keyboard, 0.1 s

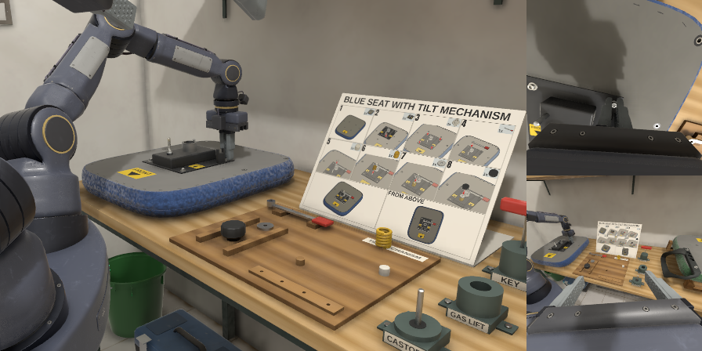R -61 -24 376, 43 41 80, 89 -5 -45, 110. L -99 306 1280, 0 100 0, 82 0 -57, 8. Base. Camera 391, 0 28 96, 100 0 0

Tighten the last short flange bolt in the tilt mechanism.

L> d1 s1 e11 x7
